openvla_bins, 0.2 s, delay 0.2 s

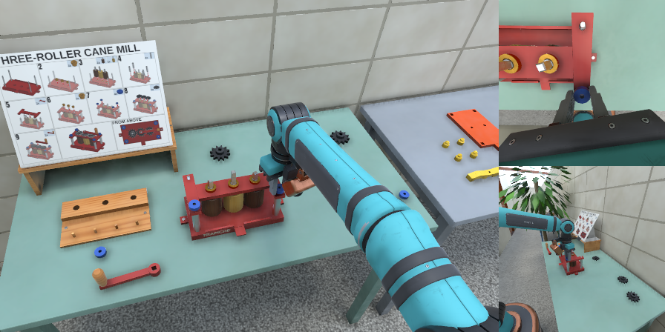R 80 57 968, -4 69 72, 87 -33 36, 28. Camera 869, 4 -69 -72

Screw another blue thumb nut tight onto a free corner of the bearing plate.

128 127 128 130 87 86 100
